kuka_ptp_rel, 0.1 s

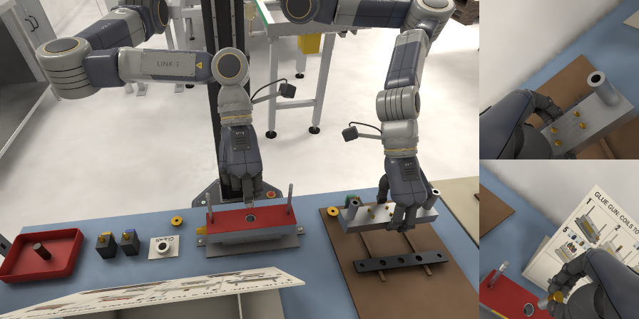R joints 16 89 -92 93 51 -81 81, 532 1 1027, 2 0 -100, 100 0 2, 7, tips 15 36 124, 24 56 125, 6 60 125, -10 42 56, -22 42 51. L joints 59 84 -104 89 57 -45 46, 576 294 941, 2 0 -100, -100 0 -2, 39, tips 16 -19 125, 24 -73 125, 6 -73 125, -11 -43 56, -22 -42 51. Torso joints 628. Base. Camera 920 -44 1483, -72 5 -69, 11 99 -4

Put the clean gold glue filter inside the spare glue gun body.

R: PTP_REL {A1 -0.13, A2 -1.17, A3 -0.76, A4 -0.39, A5 -1.27, A6 0.64, A7 0.36}
R: GRIP(0.0)
L: PTP_REL {A1 0.01, A2 0.04, A3 0.01, A4 0.00, A5 0.06, A6 0.00, A7 -0.03}
L: GRIP(23.9)
